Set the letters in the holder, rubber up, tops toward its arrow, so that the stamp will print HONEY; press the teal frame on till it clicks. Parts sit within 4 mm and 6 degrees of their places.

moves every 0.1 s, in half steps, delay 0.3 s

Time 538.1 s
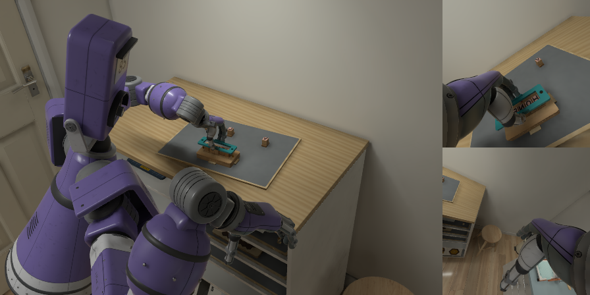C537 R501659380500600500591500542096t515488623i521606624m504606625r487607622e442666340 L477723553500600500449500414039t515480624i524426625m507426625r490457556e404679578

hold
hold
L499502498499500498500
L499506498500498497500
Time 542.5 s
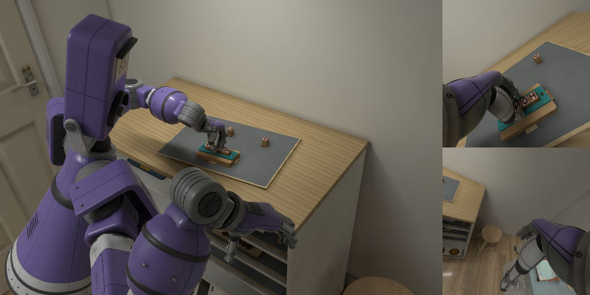C537 R501659380500600500591500542096t515488623i521606624m504606625r487607622e442666340 L477727552501600500448500414023t515472624i523434625m507433625r490460566e404681577

L498526501i501496500m500498500
L498526501t500506501
L498528501i501496501
Lt500507502m500498501
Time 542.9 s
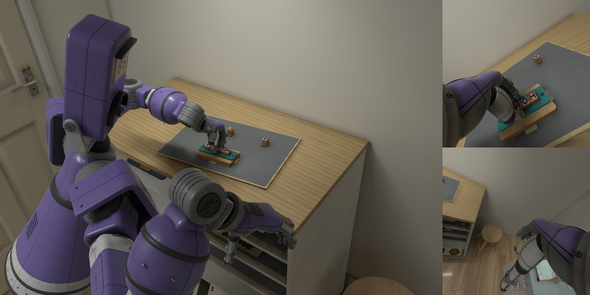C537 R501659380500600500591500542096t515488623i521606624m504606625r487607622e442666340 L477728552502600500449501414024t515472624i523434625m506433625r490460566e403682577

Lt500505502
Lt500498500i500499500m500501500r500500499
Lt501494499i500503500m500503499r500500497
L498526501t501496500i500502500
L497512500m500501500r500500497e504496499
L497500500t501497500i500501500r500500498
L498496501t500502500i500499500m500496501r500500499
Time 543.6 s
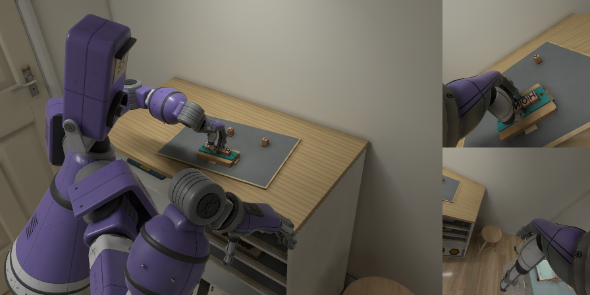C537 R501659380500600500591500542096t515488623i521606624m504606625r487607622e442666340 L477728552502600499449500414023t515472623i524433625m506435624r490460564e403682577

L500494500501500502500t500510501i500492501m500491501r500500502
Lt499515501i500488501m500488501r500500504
Li500491500m500490500
Lm500495500
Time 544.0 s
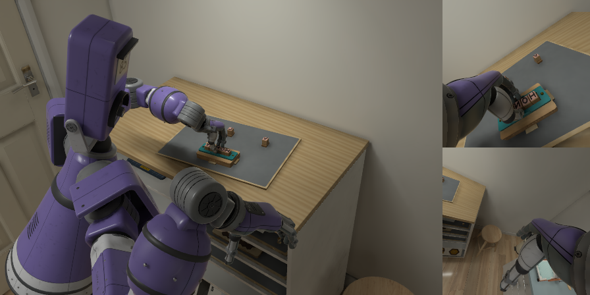C537 R501659380500600500591500542096t515488623i521606624m504606625r487607622e442666340 L477727553500600500449500414024t515471624i524432625m506433625r490460562e404681578

L500504500
L500510500
L500514500
L500514500
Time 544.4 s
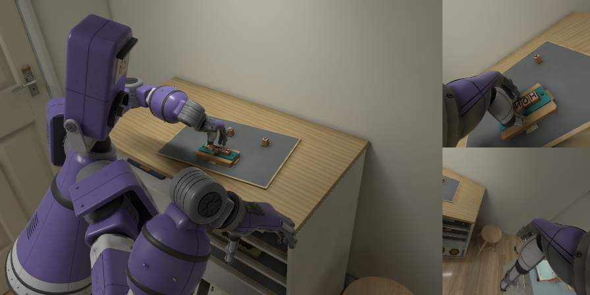C537 R501659380500600500591500542096t515488623i521606624m504606625r487607622e442666340 L477727552500600500449500414048t514485625i524422625m506421625r490460566e404681577

L500512500
L500508500
hold
hold
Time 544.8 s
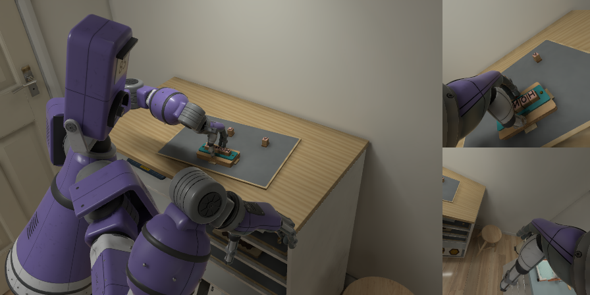C537 R501659380500600500591500542096t515488623i521606624m504606625r487607622e442666340 L477730552500600500448500414048t514485625i524422625m506421625r490460566e404682577

Lt501495500i500503500m500503500
Lt501493500i500505500m500505500
Li500505500m500505500
Lt500495500i500501500m500501500
Lt500495499i499503499m500502499
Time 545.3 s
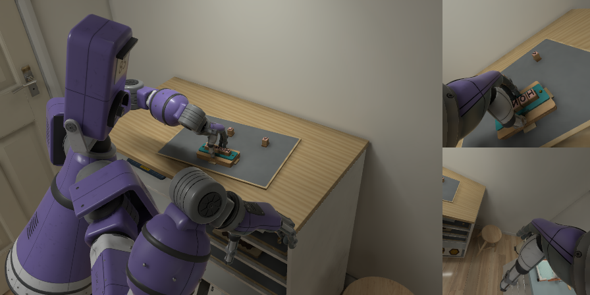C537 R501659380500600500591500542096t515488623i521606624m504606625r487607622e442666340 L477730552500600500448500414045t515483625i524423625m506423625r490460566e404682577

Lt501490498i499505499m500505499r500500497
Lt501485497i499508499m500508498
L500498500r500500497
L500494500t501485497i500508499r500500497
L500494500r500500497
Lr500500497
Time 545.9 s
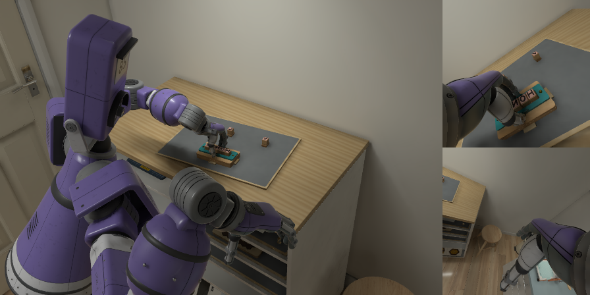C537 R501659380500600500591500542096t515488623i521606624m504606625r487607622e442666340 L477730552500600500449500414040t515480624i523425625m507425625r490460563e404682577

hold
Lr500499497
hold
L500502500
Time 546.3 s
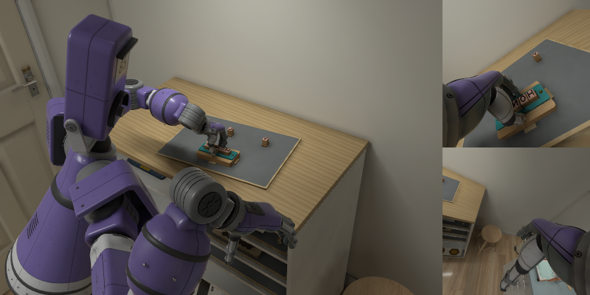C537 R501659380500600500591500542096t515488623i521606624m504606625r487607622e442666340 L477730552500600500448500414039t515479624i524425625m507425625r490460560e404682577

L500504500t501489498i499506499m499506499r500499499
Lt500496500i500502500m500502500r500500501
Lt500501500i500499500m500499500
Lt500501500i500499500m500499500
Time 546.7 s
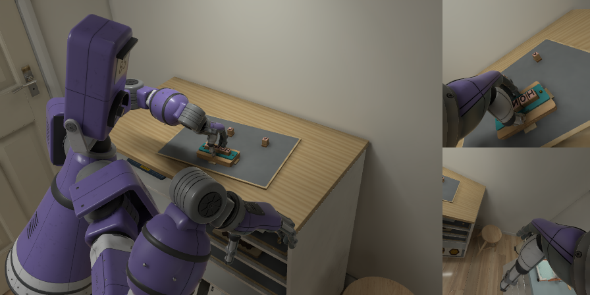C537 R501659380500600500591500542096t515488623i521606624m504606625r487607622e442666340 L477730552500600500449500414039t515480624i524425625m507425625r490459557e404682577

Lt500501500i500498500m500498500
Lt500502500i500498500m500497500
Li500498500
Lt500502500i500499500m500500499
Lt500503500i500499500m500499500r500501504
L500490500t500508500i500493500m500494500r500501506
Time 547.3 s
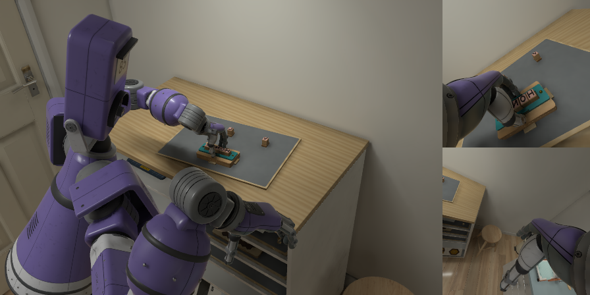C537 R501659380500600500591500542096t515488623i521606624m504606625r487607622e442666340 L477730552500600500449500414046t515483625i524422626m507421626r490459558e404682577

L500478500t500509500i500491500m500491500r500501506
L500464500
L498456501r500500502
L496454505500506500500
L493458510500512500500
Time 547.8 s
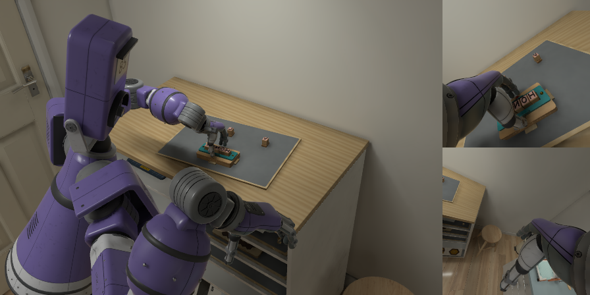C537 R501659380500600500591500542096t515488623i521606624m504606625r487607622e442666340 L477727552500600500449500414062t515491625i524414626m507415625r490460564e404680577

L486464522500520500500
L479468535500526500500e436472517
L467466551500528500500e413470516
L463460561500526500500
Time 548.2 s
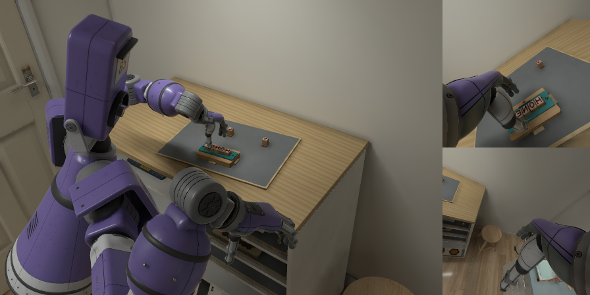C537 R501659380500600500591500542096t515488623i521606624m504606625r487607622e442666340 L476717554500600500443500418065t515493625i524413626m507413625r490460566e399676579

L461458565500526500500
L461460563498528501500
L467462553500528500500
L474470543500526500500
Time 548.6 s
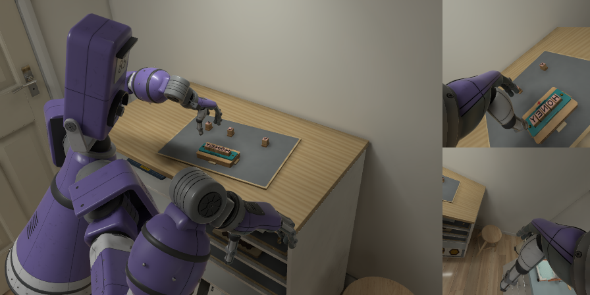C537 R501659380500600500591500542096t515488623i521606624m504606625r487607622e442666340 L469709566500600500427500431065t515493625i524413626m507413625r490460566e380670581

L482480530500520500500
L490488520499514498500
L496494508500508500500
L500498503500502500500
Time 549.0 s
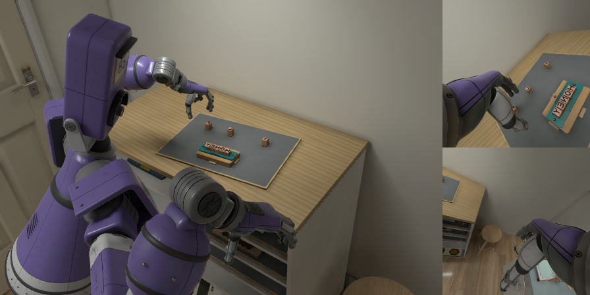C537 R501659380500600500591500542096t515488623i521606624m504606625r487607622e442666340 L462702577500600500415500447065t515493625i524413626m507413625r490460566e368667580

L500500500
hold
hold
hold
